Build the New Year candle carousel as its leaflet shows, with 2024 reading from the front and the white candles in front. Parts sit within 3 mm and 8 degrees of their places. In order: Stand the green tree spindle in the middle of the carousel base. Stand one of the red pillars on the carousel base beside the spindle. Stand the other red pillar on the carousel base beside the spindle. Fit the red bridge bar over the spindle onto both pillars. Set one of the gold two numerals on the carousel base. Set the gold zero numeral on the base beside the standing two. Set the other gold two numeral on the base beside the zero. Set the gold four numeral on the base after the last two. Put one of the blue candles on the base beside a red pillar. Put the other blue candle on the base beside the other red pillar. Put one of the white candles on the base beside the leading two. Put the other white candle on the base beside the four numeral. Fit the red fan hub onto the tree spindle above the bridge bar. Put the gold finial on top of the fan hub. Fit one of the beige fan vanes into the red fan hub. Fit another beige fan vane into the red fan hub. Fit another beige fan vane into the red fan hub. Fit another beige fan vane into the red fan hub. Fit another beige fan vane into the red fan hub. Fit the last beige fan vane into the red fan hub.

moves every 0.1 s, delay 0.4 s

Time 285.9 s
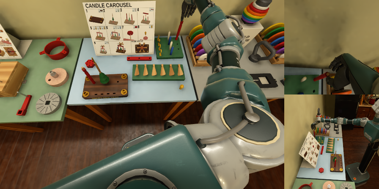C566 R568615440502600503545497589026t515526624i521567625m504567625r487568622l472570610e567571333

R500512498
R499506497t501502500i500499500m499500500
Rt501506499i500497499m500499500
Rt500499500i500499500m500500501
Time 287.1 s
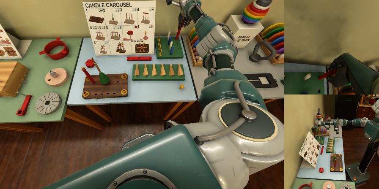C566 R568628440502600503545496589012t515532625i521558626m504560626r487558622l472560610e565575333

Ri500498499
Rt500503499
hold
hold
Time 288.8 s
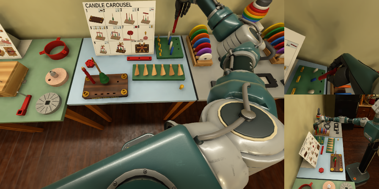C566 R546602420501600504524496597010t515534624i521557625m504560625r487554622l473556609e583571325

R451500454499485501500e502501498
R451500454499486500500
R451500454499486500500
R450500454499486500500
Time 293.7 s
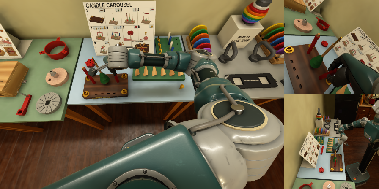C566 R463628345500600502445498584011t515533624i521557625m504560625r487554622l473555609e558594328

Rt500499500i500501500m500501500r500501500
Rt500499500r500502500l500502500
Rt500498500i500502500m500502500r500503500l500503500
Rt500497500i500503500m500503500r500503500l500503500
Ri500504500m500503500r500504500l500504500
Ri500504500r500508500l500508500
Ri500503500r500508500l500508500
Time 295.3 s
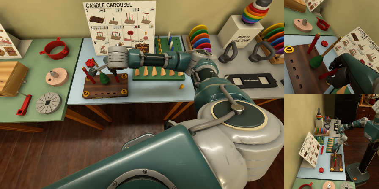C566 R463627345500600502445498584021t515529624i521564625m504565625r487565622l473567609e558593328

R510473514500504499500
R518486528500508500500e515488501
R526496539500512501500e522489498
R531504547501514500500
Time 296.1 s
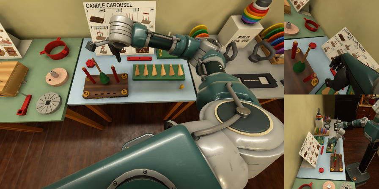C566 R475610364500600503461497592039t515520624i521574625m504574625r487574622l473577609e563584331

R531551547502514500500
R526552538501512500500e500512494
R519549527501508500500e497512495
R509538514501505500500e495511496
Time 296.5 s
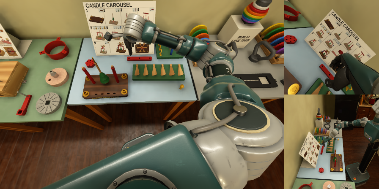C566 R489627385500600503481497598039t515520624i521574625m504574625r487574622l473577609e570587327

R502525504
R499512499
hold
hold
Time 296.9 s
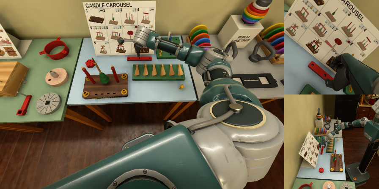C566 R496645395500600503491497600039t515520624i521574625m504574625r487574622l473577609e569592324

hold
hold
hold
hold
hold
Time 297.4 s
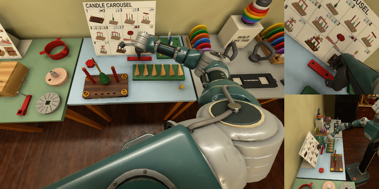C566 R496647395500600504491496600039t515520624i521574625m504574625r487574622l473577609e569593324

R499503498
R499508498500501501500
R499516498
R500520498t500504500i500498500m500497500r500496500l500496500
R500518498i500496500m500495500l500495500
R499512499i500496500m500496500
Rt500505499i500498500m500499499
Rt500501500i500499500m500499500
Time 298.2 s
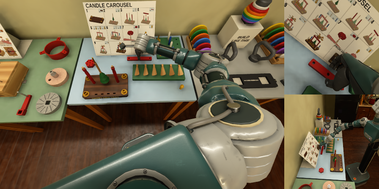C566 R496652395499600503492497600039t515520624i521574625m504574625r487574622l473577609e568595323

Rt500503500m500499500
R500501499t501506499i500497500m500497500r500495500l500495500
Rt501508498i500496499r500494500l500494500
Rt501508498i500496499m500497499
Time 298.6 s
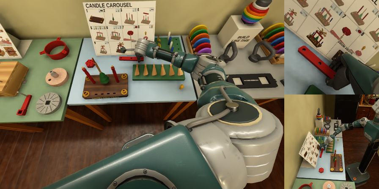C566 R496656395499600503492496600031t515524624i521570625m504570625r487570622l473572609e567597323

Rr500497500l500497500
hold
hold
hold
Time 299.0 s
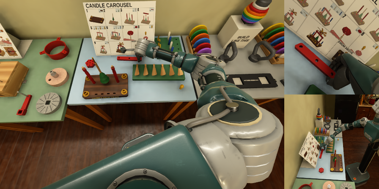C566 R496656395499600503492497600025t515527623i521568625m504567625r487565622l472566609e567597323

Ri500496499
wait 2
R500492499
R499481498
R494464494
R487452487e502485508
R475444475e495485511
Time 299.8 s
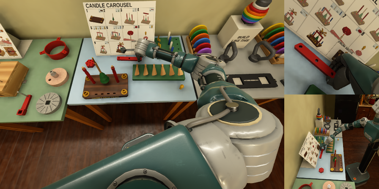C566 R496655395500600503492497600025t515527623i521568625m504567625r487563622l472565609e567596322

R465443464500499500500e486488512
R457444457500498500500e477492513
R454444455t499504499m500497499r500498499e467491516
R453444453500498499500t498503500e459490517
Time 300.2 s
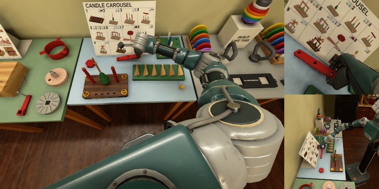C566 R492640391499600504492496600025t515528623i521568625m504567625r487563622l472565609e568591325

R453444453e452487516
R452444453500498500500m501496499e446484514
R452447453499498500500t500504499m501495499l500499500e445474514
R454458454499498500500t500505499i500499500e451461514
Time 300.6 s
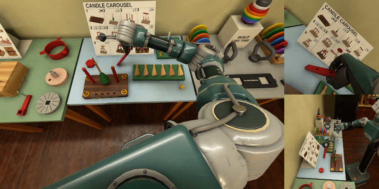C566 R473615372499600504490495599021t516529623i521564624m504568625r487562621l472565609e556587331

R458473458500498500500e459454511
R469493468e473465506
R480507479m500495499l500499500e484481502
R491509489e493495500
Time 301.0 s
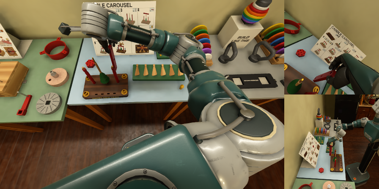C566 R454594354499600504488496599021t515529624i521564624m504567625r487562621l472564609e534577337

Re498499500
hold
hold
hold
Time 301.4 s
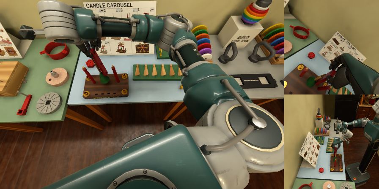C566 R445594344498600504487495599021t515529624i521563624m504567626r487562621l472563609e526567339

hold
hold
hold
R501499502
R503499506e507491502
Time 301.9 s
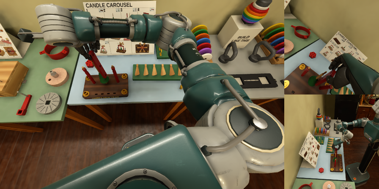C566 R444594344498600504487496599021t515529624i521563624m504567626r487562621l472563609e526567339

R506498511e511485503
R508496515e513486503
R508496518
R506495521
R499496523
R493498524500499501500
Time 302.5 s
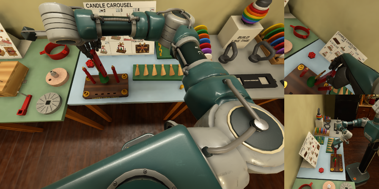C566 R446594348498600504487496599021t515529624i521563624m504567626r487562621l472563609e530563340

R486499526501499501500
R483500528501499502500i500499501m500494498
R481500528
R482501528501500502500
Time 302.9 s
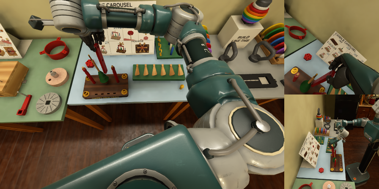C566 R447592359498600504486496599021t515529624i521563624m504567626r487562621l472563609e532562340

R481503528501500502500t500506499i500499500m500493498l500499500e486499498
R482509528501499503500e487501498
R482517528e485504497
R483525527501500502500t499508498i500499499l500499500
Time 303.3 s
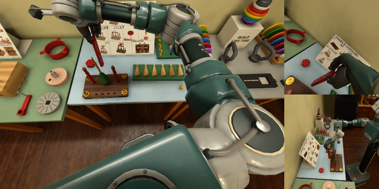C566 R441592369496600504486495599021t515529624i521563625m504567626r487562621l472563609e527562339

R484529523501500502500
R487530517
R492529510
R497526504501500501500
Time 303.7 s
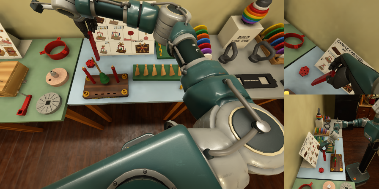C566 R434598382494600505485494599020t516529624i521562625m503566626r487562621l472562609e521563338

R499519500
R500512499
hold
hold
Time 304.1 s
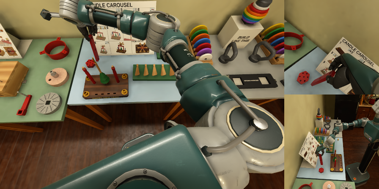C566 R430610389492600505485494599019t516529624i521561624m503566626r487562621l472561609e517569336

R499499498
hold
hold
hold
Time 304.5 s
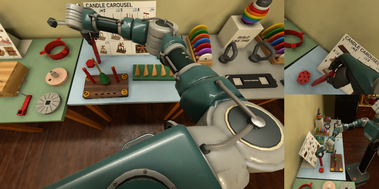C566 R430614389492599506485493599019t516529624i521561624m503566626r487562621l472561609e517571336

hold
hold
R499502499t498507498m501493497
R499504499
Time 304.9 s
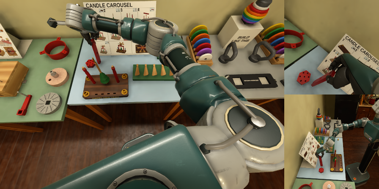C566 R430614389492599506485493599019t516529624i521561624m503566626r487562621l472561609e517571336

R500506498
R501505498
R504503498501500502500
R508502497501500505500
R516503496502500509500e530508504
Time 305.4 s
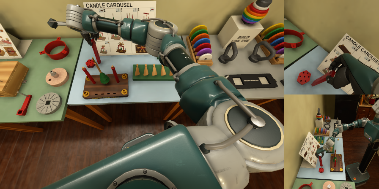C566 R429616389492599506485493599020t515529624i521561624m504566625r487562621l472561609e517572336

R523504495502500512500e541510504
R528506493503500515500
R531509492503500517500
R534513491503501518500
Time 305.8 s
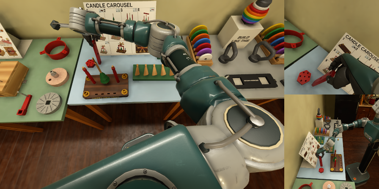C566 R432616389487599507485491598020t515529624i521561624m504566625r487562621l472561609e524574337

R535516491503501517500
R534520491503500516500
R533523491503500515500
R531525491503500513500e541518478
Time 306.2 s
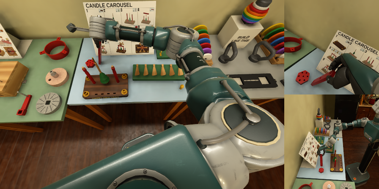C566 R444619386463592512488483598019t515529624i521561624m504566625r487562621l472561609e545581336

R528527492503500511500e534516479
R524529493502500509500
R521531494501500506500
R516529496
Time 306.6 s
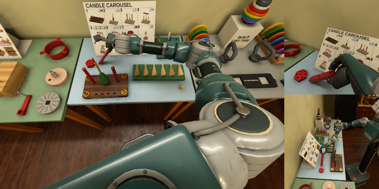C566 R457628383445582516493476597020t515529624i521561624m504566625r487562621l472561609e564590327

R513528497
R509525497
R507523497500501500500
R504518498e499507495
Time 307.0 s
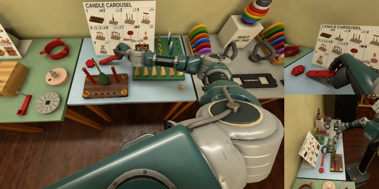C566 R465639382438576517494474596020t515529624i521561624m504566625r487562621l472561609e572596320

R502514498
R501509499
R500507498
R500503499
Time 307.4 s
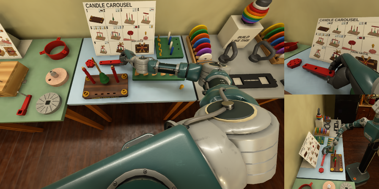C566 R468649381438576517495474596020t515529624i521561624m504566625r487562621l472561609e573601316

hold
hold
hold
hold
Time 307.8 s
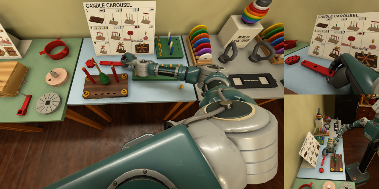C566 R469653381438576517495474596020t515529624i521561624m504566625r487562621l472561609e573602315

Rt500504499m500496499
Rt499500500m500499500
Rt500499500i500501500m500501500r500501500l500501500
Rt500498500i500502500m500502500r500502500l500502500
Rt500498500i500503500m500502500r500503500l500503500
Rt500497500i500504501m500503500r500504500l500504500
Rt500493500i500508501m500505500r500510500l500511500
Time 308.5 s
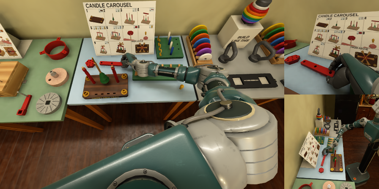C566 R469653381438576517495474596022t515528624i521562624m504568626r487562621l472562609e573602315

Ri500508501r500509500l500512500
Rr500507500
Ri500503500
hold
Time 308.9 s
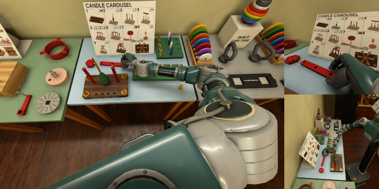C566 R469653381438576517495474596030t515524624i521567625m504571626r487568621l472568609e573602315

Ri500501500
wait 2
R499491499500500499500t500499500i500502500m500501499r500501500l500501500
R496479499499500497500
R488464501497502489500m500501500
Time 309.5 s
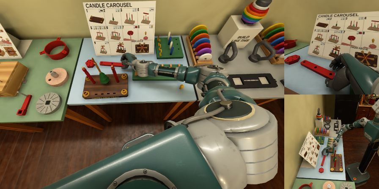C566 R469653381438576518495474596038t515520624i521573625m504574626r487574621l472576609e573602315

R479456503494505480500
R470463504491506471500
R465481504488507466500e428470537
R466504504488507467500
